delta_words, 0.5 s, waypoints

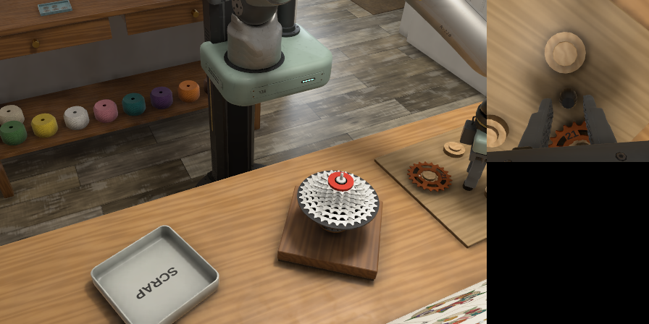R 454 668 715, 0 100 0, -41 0 -91, 33. Base. Camera 711, 0 66 75, 100 0 0

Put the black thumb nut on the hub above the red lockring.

R down 20
